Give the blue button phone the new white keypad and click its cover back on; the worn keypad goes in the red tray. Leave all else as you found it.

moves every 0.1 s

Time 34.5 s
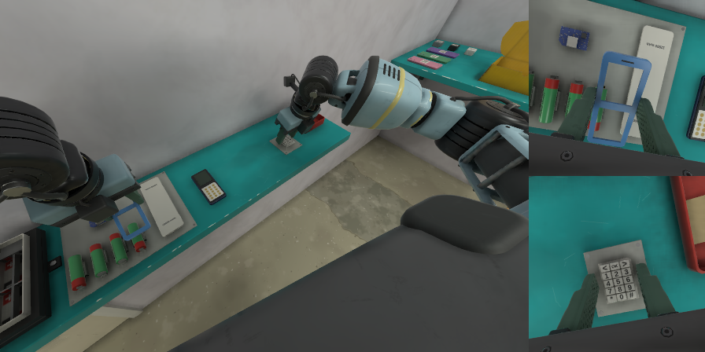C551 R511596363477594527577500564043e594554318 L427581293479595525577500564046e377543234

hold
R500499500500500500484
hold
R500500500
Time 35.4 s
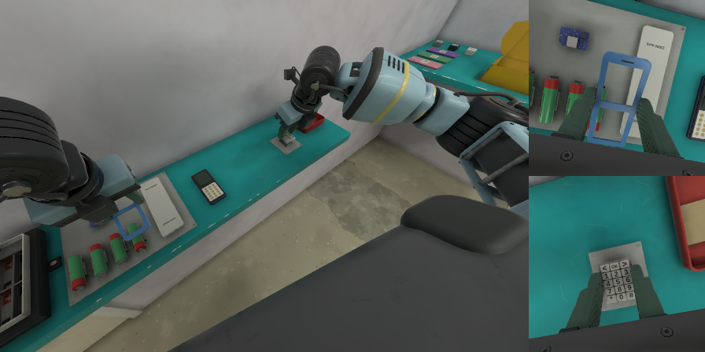C551 R510591362477594527577501564031e593553319 L427581293479595525577500564046e377543234

R468486469e480493509
R462492464
R461496462500499500500
R461498462
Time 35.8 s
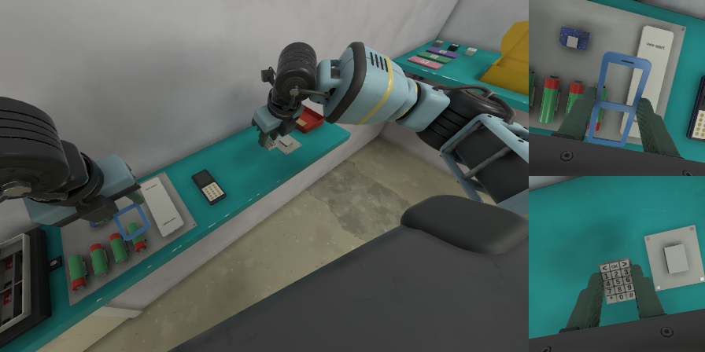C551 R495587347477594527577500564031e583551322 L427581293479595525577500564046e377543234

R460499462
R460500462
R461501462e459500505
R461502462e458498503
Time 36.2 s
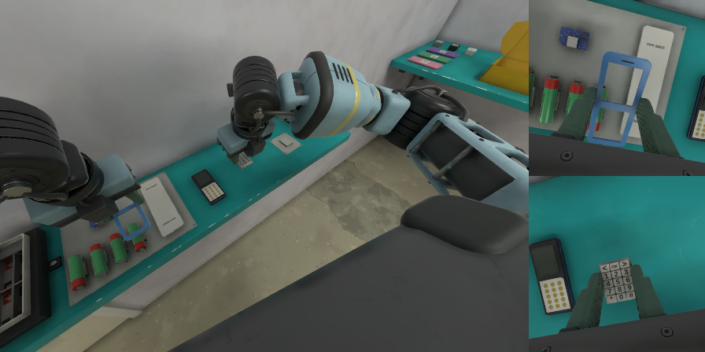C551 R479587330478594527577500564031e566552325 L427581293479595525577500564046e377543234

R462504463e456502500
R463507465e457505497
R472511473
R486516486
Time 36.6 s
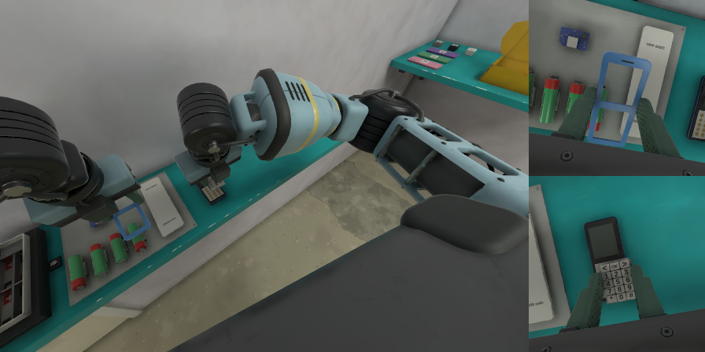C551 R464590315478594527577499564031e548554324 L427581293479595525577500564046e378543234

R496515496
R500508500
hold
hold
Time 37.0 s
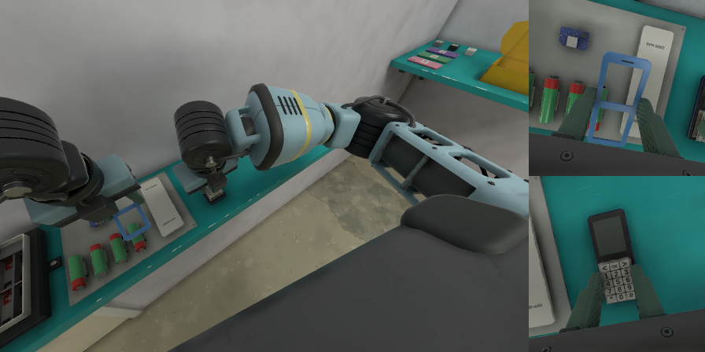C551 R463594314478594527576500564031e548556323 L427581293479595525577500564046e377543234

hold
R500503500
R500506500
R500506500
R500504501
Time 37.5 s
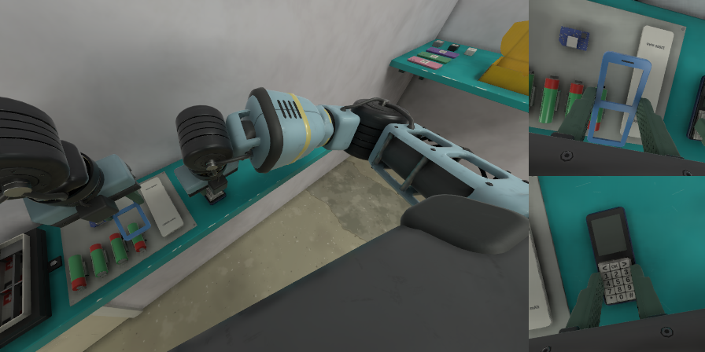C551 R463596314478594527576500564031e548557323 L427581293479595525577500564046e377543234

R500504501
R500504500
hold
hold
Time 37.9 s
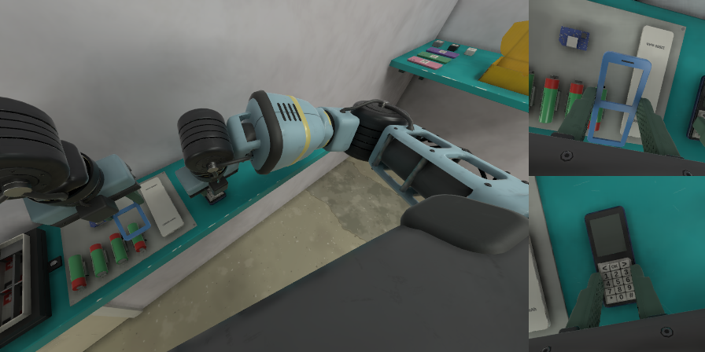C551 R463597315477594527576500564031e548558323 L427581293479595525577500564046e377543234

R500500500500500500512
hold
R500499500
hold
hold
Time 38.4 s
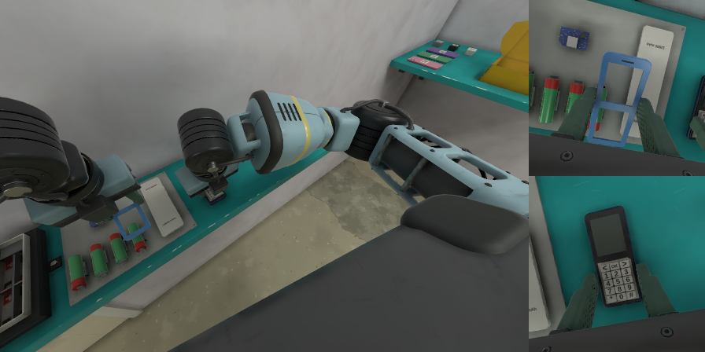C551 R463597314477594527576500564043e548557323 L427581293479595525577500564046e377543234

hold
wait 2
R501489500
R504478503 L502500501
R516474512 L509502508498500499500
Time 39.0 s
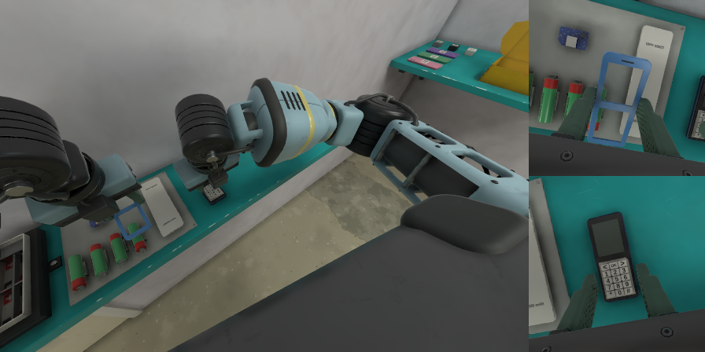C551 R464591316477594527576500564043e548555324 L427581294480595525577500564046e378543234

R530477522 L519505517495500497500
R539481529 L530508526492500494500
R541485530 L537509533491500493500
R541487530 L540510536491500492500
